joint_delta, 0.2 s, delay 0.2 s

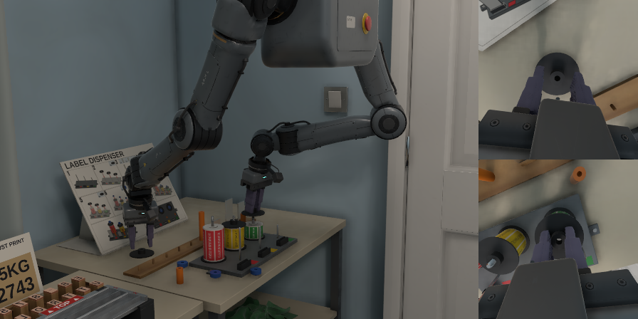R joints -24 16 -15 111 -5 -73 36, 312 -218 887, 21 -4 -98, -18 -98 0, 21. L joints 26 -6 -22 42 -14 -55 -5, 538 43 815, 16 -14 -98, -65 -76 0, 40. Torso joints 632. Base. Camera -547 1247 1347, 52 -84 -18, -85 -52 -2

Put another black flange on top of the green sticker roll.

R503502495489504508501479 L508496497473507519496500
